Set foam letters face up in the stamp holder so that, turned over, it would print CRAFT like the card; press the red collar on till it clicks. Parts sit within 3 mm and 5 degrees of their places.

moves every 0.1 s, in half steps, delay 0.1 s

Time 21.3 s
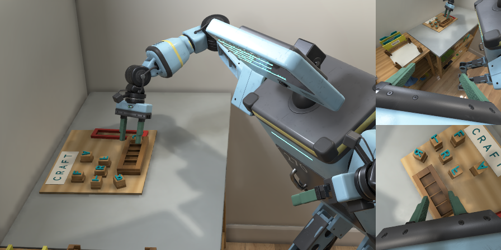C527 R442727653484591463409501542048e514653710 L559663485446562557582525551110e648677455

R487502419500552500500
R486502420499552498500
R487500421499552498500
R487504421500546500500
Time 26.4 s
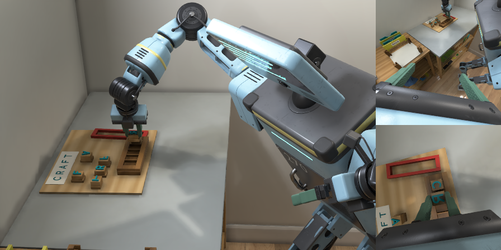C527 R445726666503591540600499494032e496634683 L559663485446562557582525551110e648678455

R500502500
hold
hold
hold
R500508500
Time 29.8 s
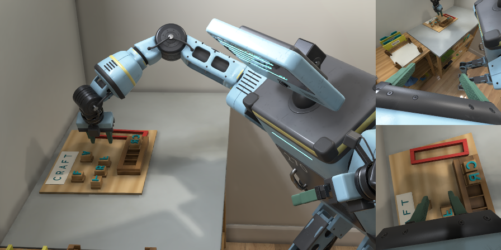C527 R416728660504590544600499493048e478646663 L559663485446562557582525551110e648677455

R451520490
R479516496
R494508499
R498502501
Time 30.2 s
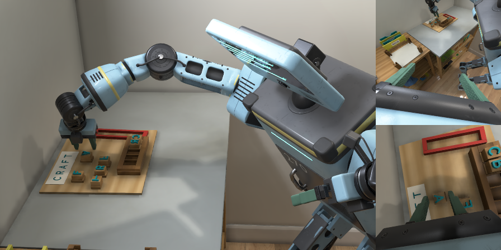C527 R405732658504589545600499493048e472657655 L559663485446562557582525551110e648677455

hold
hold
hold
R500520497500498500500
R500538497
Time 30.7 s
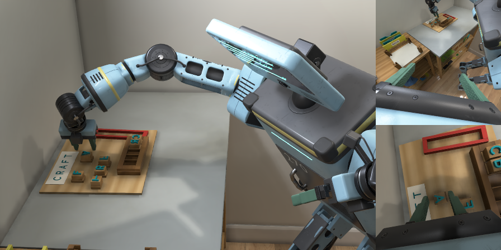C527 R405732658504589545600499493048e472657655 L559663485446562557582525551110e648677455

R500536497
R499520498
hold
hold
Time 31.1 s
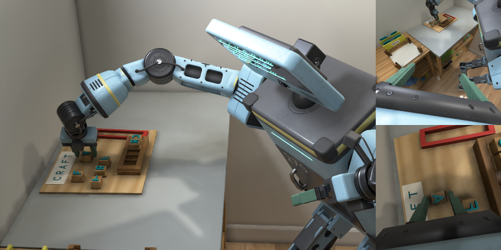C527 R405738657503589545600499494048e471660654 L559663485446562557582525551110e648677455

R500500500500500500476
hold
hold
hold
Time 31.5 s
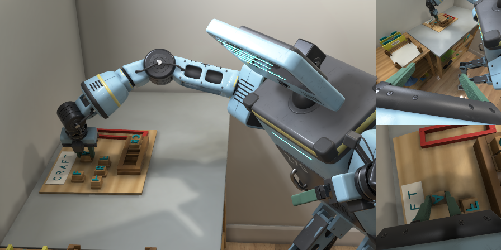C527 R405738657503589545600499494032e471660654 L559663485446562557582525551110e648677455

hold
hold
R500472500
R503446500501496502500
R508440501501474502500
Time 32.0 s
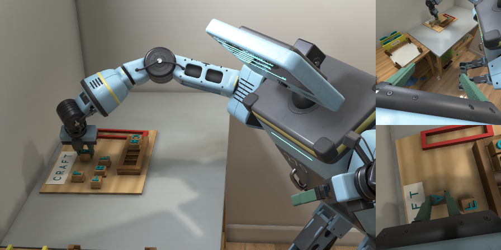C527 R405734657503589545600500495032e471659654 L558663485446562557582525551110e648677455

R514450502500452500500
R520464502500438500500e539454569
R524478502500432500500e543466578
R526490500500430500500e544478580
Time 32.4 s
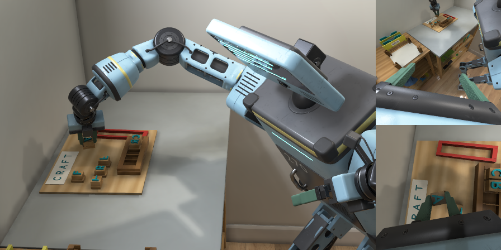C527 R409725657483589542593500538032e480646669 L559663485446562557582525551110e648678455

R527494499500430500500
R528498501500430500500
R528498501500430500500
R527498502500430500500
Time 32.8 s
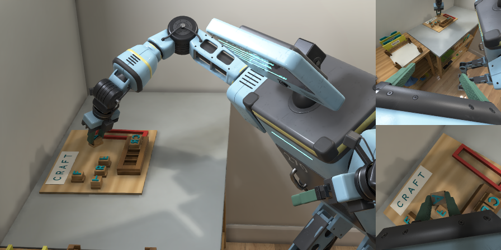C527 R414724657466589529565500576032e488645682 L559663485446562557582525551110e648678455

R527500502500430500500
R527500502502432499500
R528500501502434499500e548550562
R527500499500432500500e550518545
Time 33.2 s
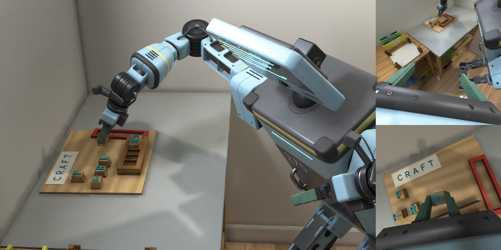C527 R421724657456590505512500599032e501657703 L559663485446562557582525551110e648678455

R527498499500430500500e547496532
R528496501500430500500e544488524
R531500501502428499500
R530500502503428500500
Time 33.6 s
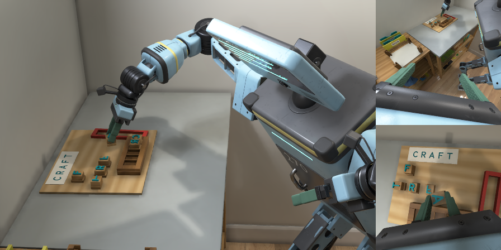C527 R427724656458590484466501594032e509656708 L559663485446562557582525551110e648678455

R528500501500428500500
R530500499500428500500
R530500499502426499500
R530500499503426500500
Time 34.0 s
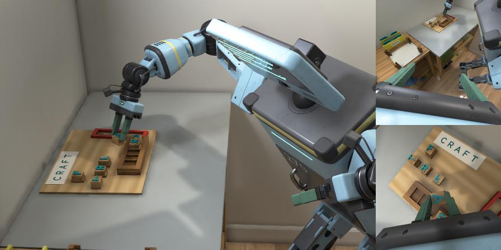C527 R433724656473590465422501563032e514658712 L559663485446562557582525551110e648678455

R532502498501426502500
R536504500500434500500
R540508499502444499500
R532510498503464500500
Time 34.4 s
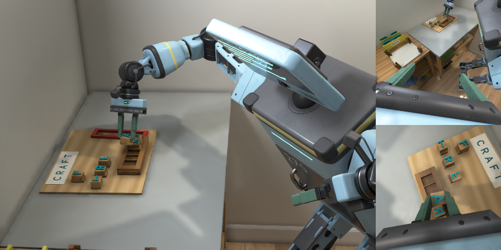C527 R442725656496590456401501512032e513664713 L559663485446562557582525551110e648678455

R517512499500484500500
R507510499500496500500
R501504502
hold
